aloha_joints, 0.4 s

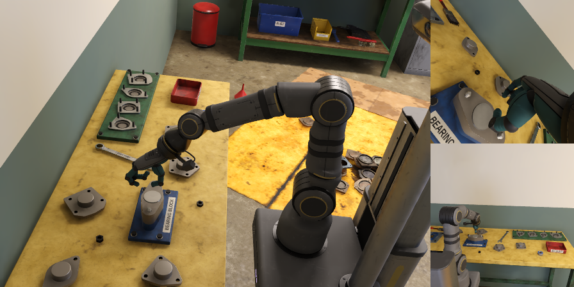R joints 10 -2 4 120 21 25 -30, 481 -6 98, 2 0 -100, 99 13 2, 16, tips 14 19 90, 14 60 92, 6 37 62. Torso joints 469. Base. Camera 355 809 836, -4 -81 -58, -99 -3 11
[0.174, -0.030, 0.066, 2.099, 0.360, 0.442, -0.516, 0.20, 0.014, 0.019, 0.090, 0.014, 0.060, 0.092, 0.006, 0.037, 0.062, 0.469, 0.000, 0.000, 0.000]

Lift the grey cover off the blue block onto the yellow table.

[0.180, -0.123, 0.108, 2.199, 0.148, 0.391, -0.183, 0.21, 0.014, 0.019, 0.090, 0.014, 0.060, 0.092, 0.006, 0.037, 0.062, 0.469, 0.000, 0.000, 0.000]
